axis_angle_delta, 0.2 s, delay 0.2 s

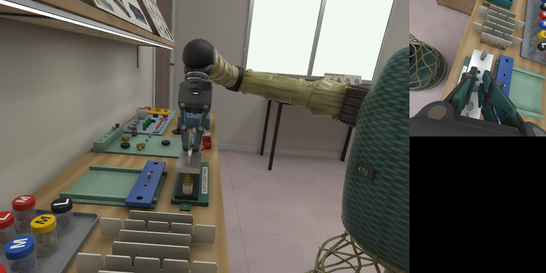R 600 -70 118, 4 48 -88, 100 -7 1, 14. Base. Camera 617 493 315, -8 -95 -30, -100 6 7

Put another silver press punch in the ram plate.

position: 0.0 0.0 0.0; rotation: -1.00 -0.09 0.00 0.5; gripper: 2.9
base: 0.0 0.0 0.0
